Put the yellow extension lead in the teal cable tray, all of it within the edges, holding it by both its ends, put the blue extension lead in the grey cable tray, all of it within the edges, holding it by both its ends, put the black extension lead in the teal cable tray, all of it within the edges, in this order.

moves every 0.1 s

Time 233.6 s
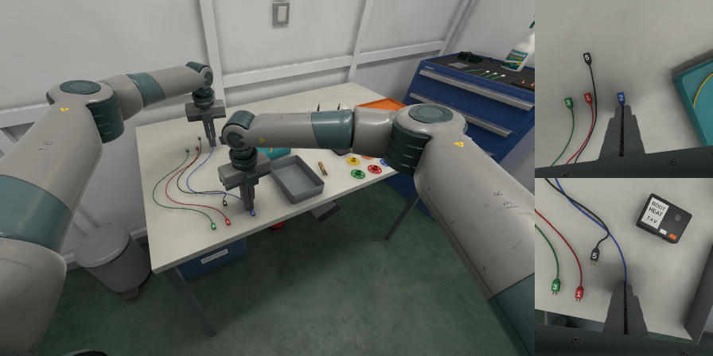C543 R492632356500600500585500553002e571552327 L451625428498600507596500528002e420549344

R519491522 L506449491
R519490523 L507448492
R520488523501499500500 L507447491499501500500e507473498
R519482523501497500500 L508447490499502500500
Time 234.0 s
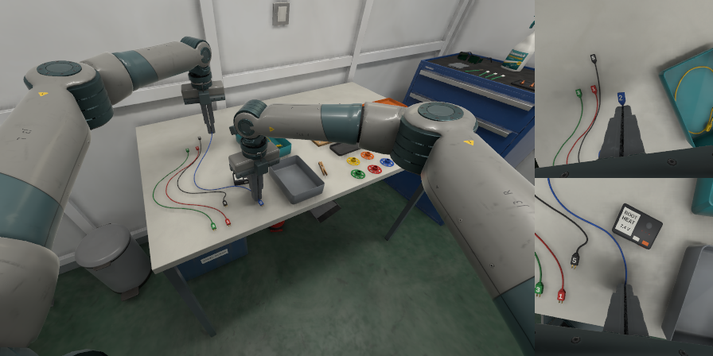C543 R498630364500600500585500553002e574551327 L453608426498600507596499528002e419540342

R516468520501493500500 L512450488499507499500
R512452517501488500500 L515455487499511499500
R507439512502484500500 L517463487499515498500
R504433509502481500500 L518469486499517498500
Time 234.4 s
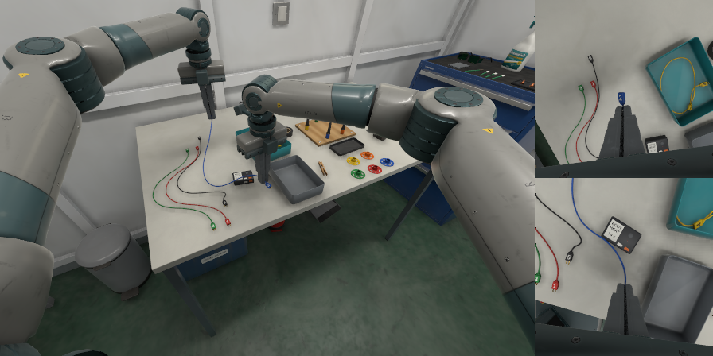C543 R502616371500600502578499563002e576544326 L457592423500600506598498518002e419532341

R504431507501480500500 L521473486499519497500
R506431507501477499500 L524475485499522497500
R512433506502471499500 L533475483500528496500
R520437505503464499500 L543476480500534495500e515492502
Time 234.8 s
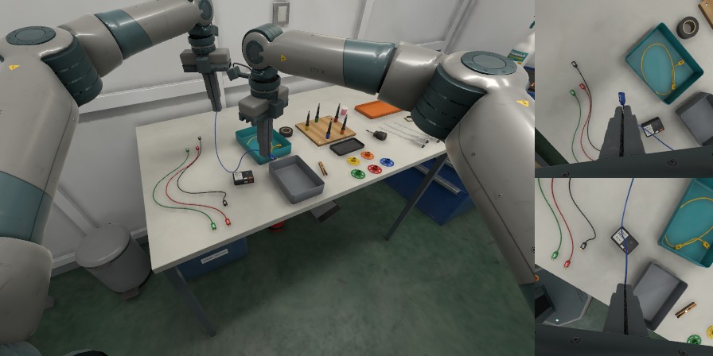C543 R503596373499600503562498578002e576531324 L463585419505600505600495497002e420529341

R532448504504457499500 L555479478501540494500e519494503
R541461503504452498500 L564484477502544493500e524498505
R548477501504449497500 L570489477503547492500e527503506
R551488500504448496500 L572494477505547491500
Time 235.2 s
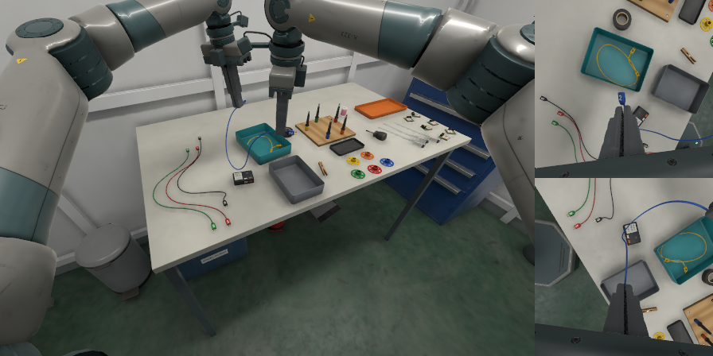C543 R516578375498600508508492599002e586525322 L485578412515599502583489445002e426527342

R551494500504449496500 L572495477506547491500
R551496499504449495500 L571496477507546490500
R549496499505452495500 L568495478508544490500e533509507
R546496498505455495500 L562497480508540491500e532508505
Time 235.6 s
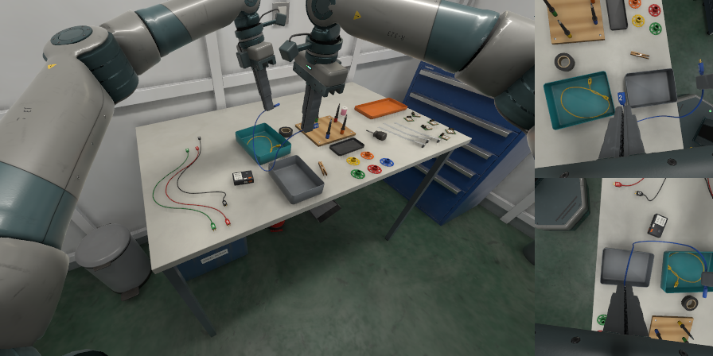C543 R533577376497599512451488586002e602527318 L509577405525597498541488409002e435530344

R538497498504462496500 L553496483508534492500
R531498498503470496500 L543497486507527493500
R521498499502479497500 L530498490505519495500
R514498499501486497500 L518499493504513496500
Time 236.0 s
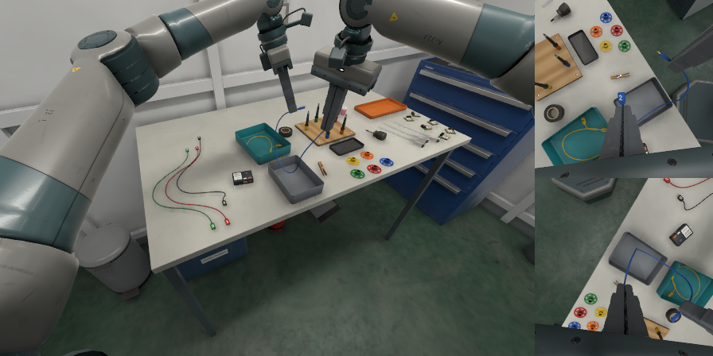C543 R544576376496599515421487560002e611529314 L524576401532595496506494400002e442531346

L509498495
R502499499500497499500
R500499499
L500499499
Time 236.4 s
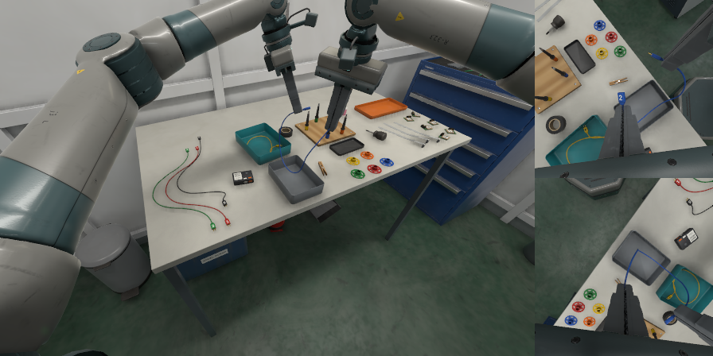C543 R546576376496599515417488555002e613529314 L527576400534594496500496400002e443532346

hold
hold
hold
hold
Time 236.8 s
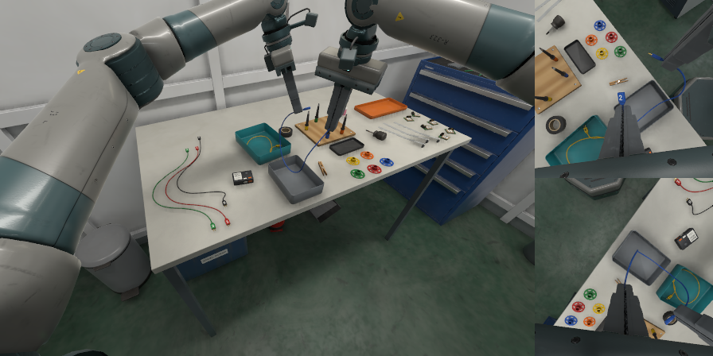C543 R546576376496599515417488555002e613529314 L527576400534594496500496400002e443532346

hold
hold
hold
hold
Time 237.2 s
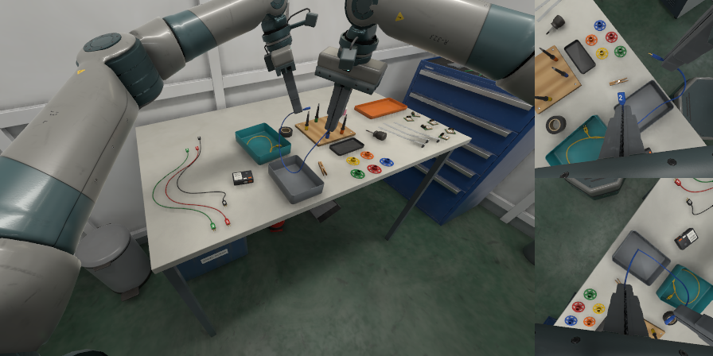C543 R546576376496599515417488555002e613529314 L527576400534594496500496400002e443532346

hold
hold
hold
R500501496500499500500 L500502496
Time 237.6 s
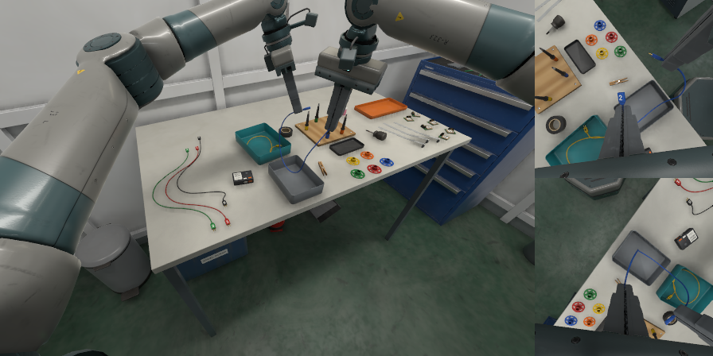C543 R546576376496599515417488555002e613529314 L527576400534594496500496400002e443532346

R499505495501498500500 L500505492500501500500
R497510495503494501500 L500510486500506498500
R494515499505489502500 L500515480499511495500
R489519507509482503500 L500520475499519492500
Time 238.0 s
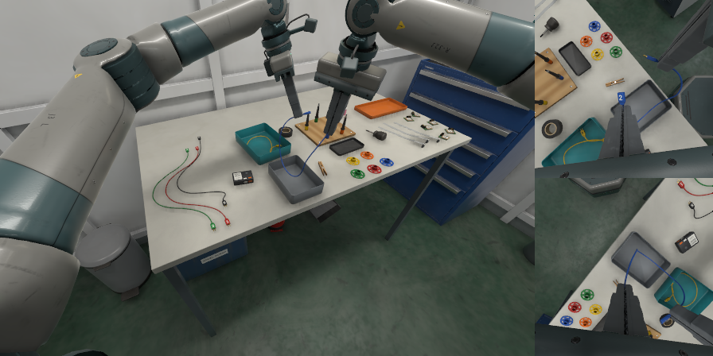C543 R545578375495598517415487551002e615531313 L527578397534594495496496400002e440535346

R485523515512475503500 L499523472499525489500e480529502
R482524520515471502500 L500524470500529486500
R481526522517469502500 L500525469501530483500
R480527523519470501500 L500527468502530482500
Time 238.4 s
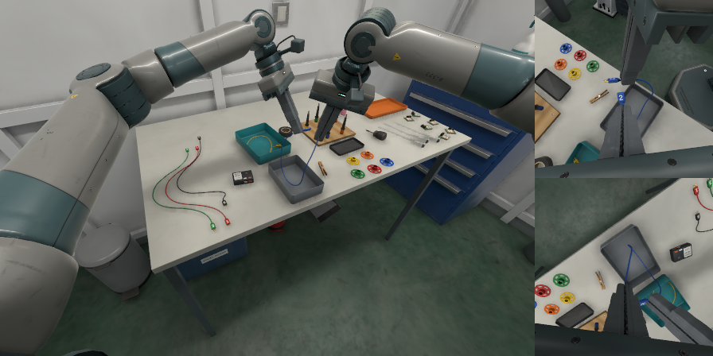C543 R539587381484594529404478518002e618539313 L528587387545588482464499407002e432545346

R480530523520470500500 L499531469503529482500
R481534521519473498500 L499535473503526484500
R483539518516477496500 L500539478504522486500
R487541514513481495500e499527502 L501541484505519488500e495538496
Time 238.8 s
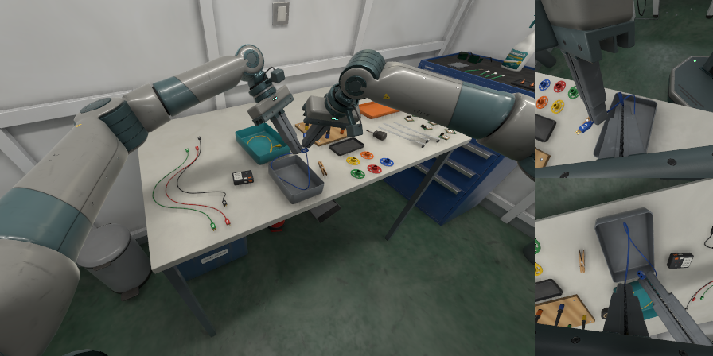C543 R533599389474587542404480481002e620550313 L528599378553579470438513423002e426561346

R490541510510483495500 L501541489506516490500e499532497
R493539506507485494500 L501540494507514492500
R496539503505486493500 L502538498508512494500
R498536501504488493500 L502536500509510496500
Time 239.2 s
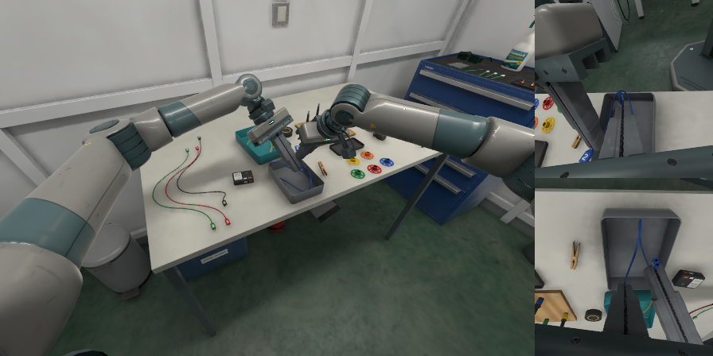C543 R530613392471585545408489462002e620558314 L528613376556576466427526437002e425571344

R499535500503490494500 L501534501508509498500
R500531499502492495500 L501532502507507498500
R500529498501494495500 L501528502506506499500
R501522498501495496500 L500522501505504499500
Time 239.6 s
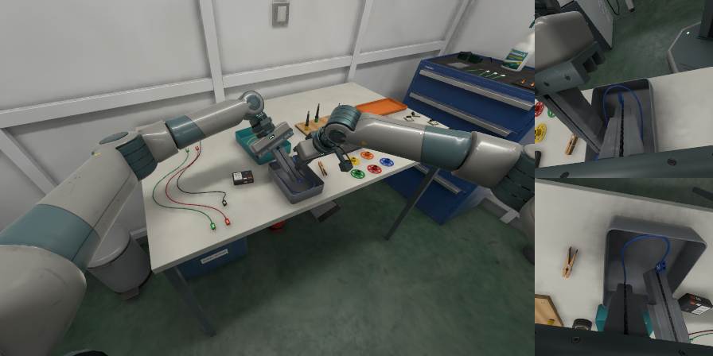C543 R530624392472585544412496452002e618563314 L529624377555577467422533446002e427577343

R500515497 L500515500e504505500
R501508497 L500508499502501500500
R500503498500499499500 L500503499
hold
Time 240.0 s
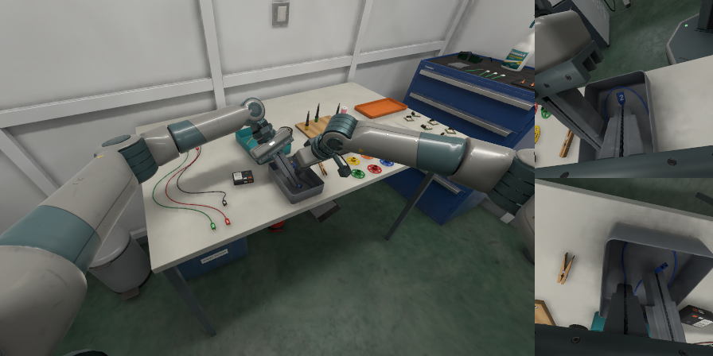C543 R530628392473586544414498450002e618565314 L529629377554578468421534449002e427578343

R500499499
hold
hold
hold
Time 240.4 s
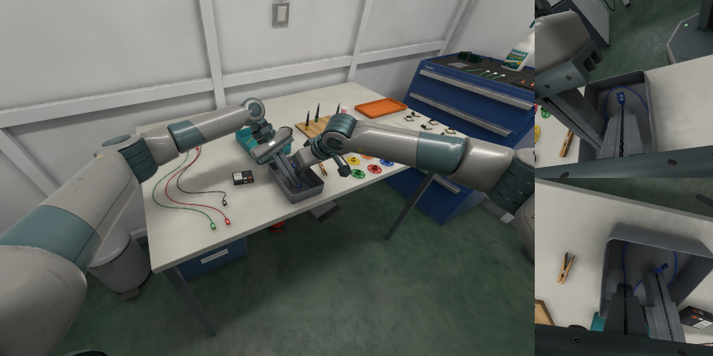C543 R530629392473586543414499449002e618565314 L529629377554578468421534449002e427578343

hold
L500499500
hold
hold
